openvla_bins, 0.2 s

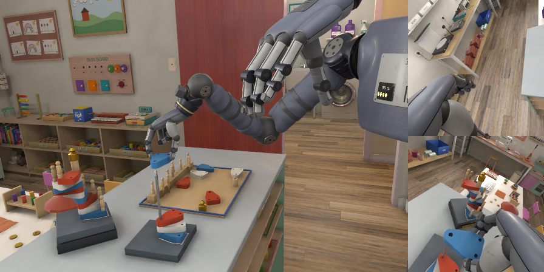R -119 53 921, -3 100 2, -95 -3 30, 43, tips 15 17 124, 24 76 125, 6 76 125, -10 43 56, -22 41 51. L 113 -46 429, 5 96 26, 94 -13 30, 96, tips 15 12 123, 21 -106 124, 4 -106 125, -13 -107 122, -28 -104 102. Base. Camera 541, -5 -96 -26

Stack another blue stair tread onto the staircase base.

129 134 129 127 130 127 76 128 128 128 128 128 128 128 128 128 128 128 128 128 128 128 128 128 128 128 128 128 255 128 128 128 128 128 128 128 128 128 128 128 128 128 128 128 128 128 128
